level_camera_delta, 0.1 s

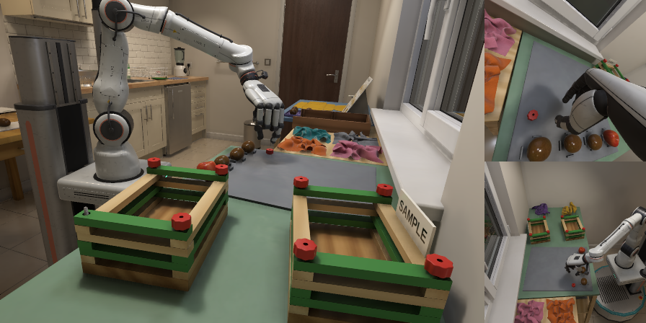R 96 254 1031, -1 100 -2, 66 -1 -75, 22, tips 21 36 177, 22 97 178, 9 62 106, -14 57 94, -31 56 84. Base. Camera 347, 1 32 95, 100 -4 0

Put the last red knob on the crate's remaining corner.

R511517543502494500501t500500500i499500500m500500500r500500500l500500500 B500500500
